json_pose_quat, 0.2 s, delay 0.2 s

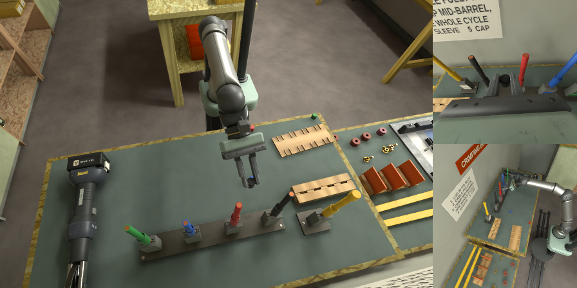R 753 -91 1378, 85 7 -52, 8 -100 -1, 22. Base. Camera 958 -235 1938, -51 12 -85, 21 98 1
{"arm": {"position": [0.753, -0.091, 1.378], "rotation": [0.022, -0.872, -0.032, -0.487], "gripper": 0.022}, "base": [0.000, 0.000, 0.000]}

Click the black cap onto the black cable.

{"arm": {"position": [0.795, -0.030, 1.431], "rotation": [0.003, -0.874, -0.005, -0.486], "gripper": 0.016}}
